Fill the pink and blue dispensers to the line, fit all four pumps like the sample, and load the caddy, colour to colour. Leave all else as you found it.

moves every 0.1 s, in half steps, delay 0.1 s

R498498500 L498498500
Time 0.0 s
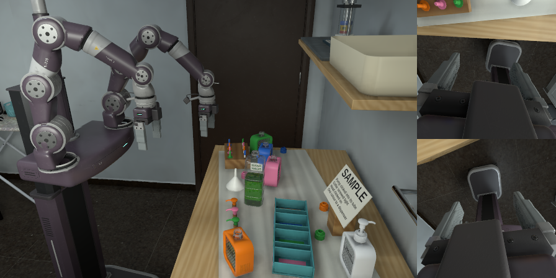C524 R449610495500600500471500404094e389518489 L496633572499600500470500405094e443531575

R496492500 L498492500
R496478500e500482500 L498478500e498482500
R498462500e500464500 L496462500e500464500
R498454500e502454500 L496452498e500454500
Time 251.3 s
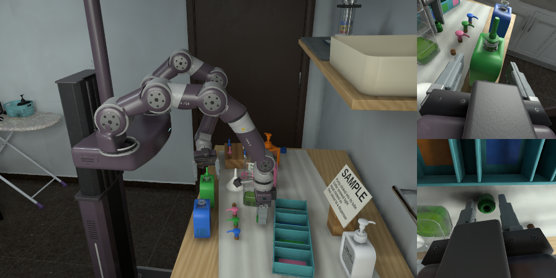C524 R543683483500600500497500400044e501570485 L494664524507535406400500493080e506577580

R498506500 L499508472
R498502500 L500504482
L500502490
hold
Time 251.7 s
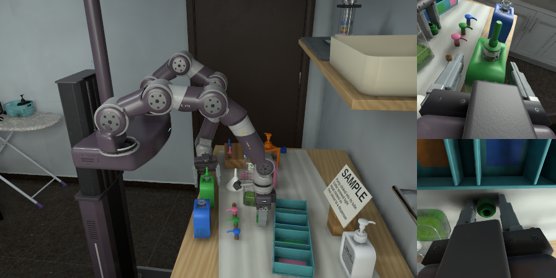C524 R543685483500600500497500400044e501571485 L494666518507535406400500493080e506579571

hold
R498500500500500500460 L498498500500500498460
R498500500500500500460 L498498500500500498460
R498500500500500500467 L498498500500500500460
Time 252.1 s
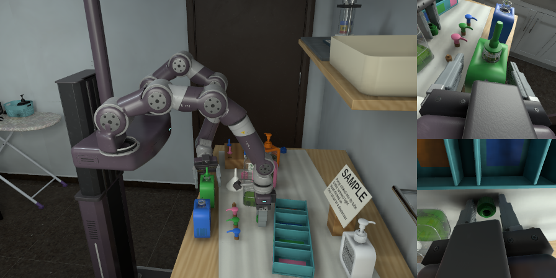C524 R543685483500600500497500400033e501571485 L494667517507534406400500493069e506579570

L498500500500500502490
L498500500500500502490
L498500500500500500490
hold
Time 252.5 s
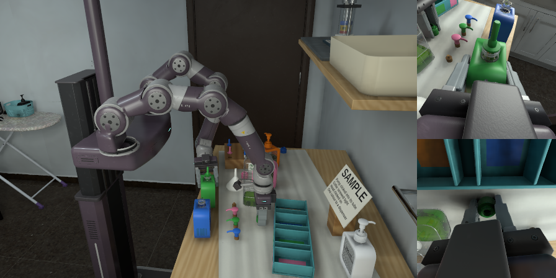C524 R543685483500600500497500400031e501571485 L495666517507535406400500493058e506579570

hold
hold
hold
hold
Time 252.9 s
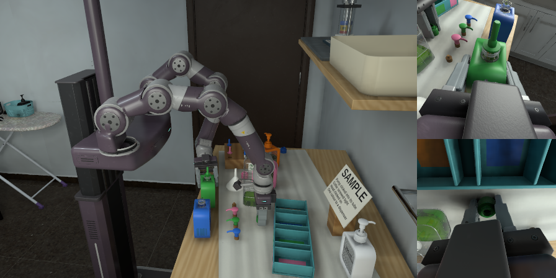C524 R543685483500600500497500400031e501571485 L494666517507535406400501493058e506579570

hold
hold
hold
hold
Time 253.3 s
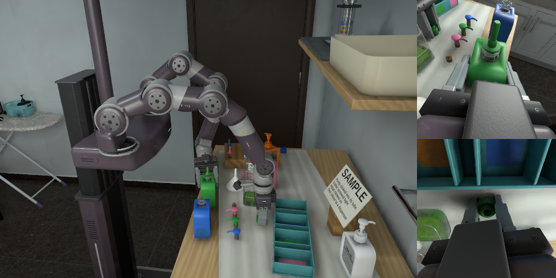C524 R543685483500600500497500400031e501571485 L494666517507535406400501493058e506579570

hold
hold
hold
hold
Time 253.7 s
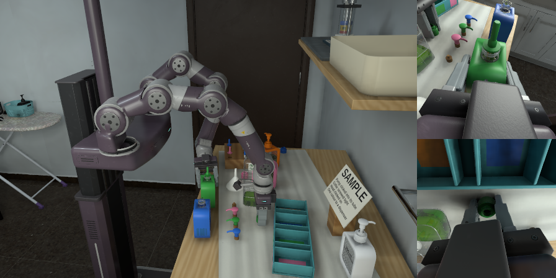C524 R543685483500600500497500400031e501571485 L494666517507535406400501493058e506579570

hold
hold
hold
R498472500
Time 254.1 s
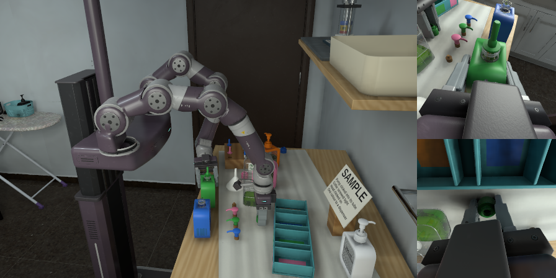C524 R543685483500600500497500400031e501571485 L494666517507535406400501493058e506579570

R498440500500498500500
R498412504502490500500
R496400508504480500500
R496392514504466500500
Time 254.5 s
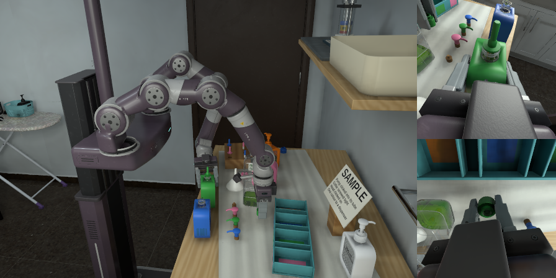C524 R543675484501600500499500400031e500562485 L494666517507534406400501493058e506579570

R494392522504456502500
R489394530502446502500
R483394534498438500500
R473400535496434498500
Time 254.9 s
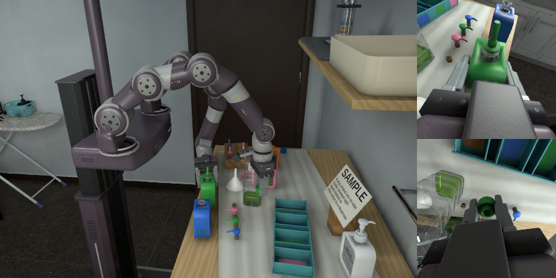C524 R542653488500600503529502404031e493545487 L494666517507534406400501493058e506579570

R463404539496428498500
R447416543496422500500
R433430547498418500500
R419448550502414500500
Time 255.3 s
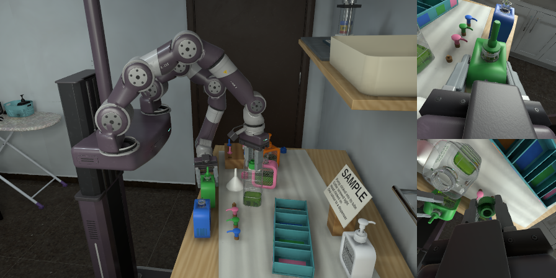C524 R535633496502600500572499431031e482530492 L494666517507534406400501493058e506579570

R409466552504410500500
R405490550504408500500
R403510548504408500500
R411528544502412502500
